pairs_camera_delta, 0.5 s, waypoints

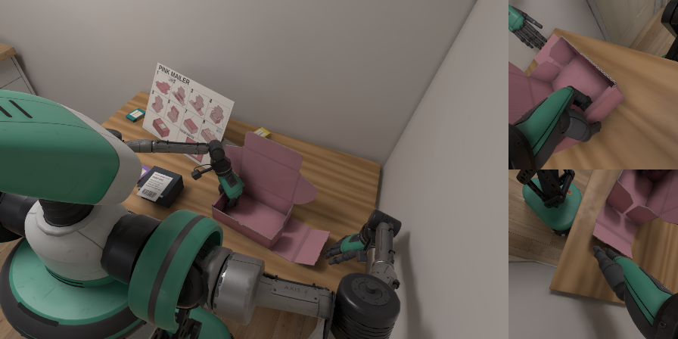R 313 299 917, 34 84 43, -70 -8 71, 29, tips 55 104 74, 27 144 97, 4 153 102, -17 145 97, -40 123 85. L -103 117 1119, -22 53 82, -72 -66 23, 5, tips 15 -34 124, 23 -55 124, 6 -53 123, -10 -43 56, -22 -42 51. Base. Camera 937, 6 -67 -74

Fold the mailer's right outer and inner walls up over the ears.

R: position x=-26 y=-5 z=+16 rotation rx=+5.4 ry=-4.6 rz=+4.4 grip=+1 index index_x=+0 index_y=+0 index_z=+0 middle middle_x=+0 middle_y=+0 middle_z=+0 ring ring_x=+0 ring_y=+0 ring_z=+0 little little_x=+0 little_y=+0 little_z=+0 | L: position x=-1 y=+3 z=+6 rotation rx=+0.0 ry=-0.1 rz=+0.2 grip=-5 thumb thumb_x=-2 thumb_y=-18 thumb_z=-7 index index_x=-1 index_y=+7 index_z=-2 middle middle_x=+0 middle_y=+2 middle_z=-1 ring ring_x=+0 ring_y=+1 ring_z=+0 little little_x=+1 little_y=+1 little_z=+2 | base forward=+0 left=+0 turn_left=+0.0
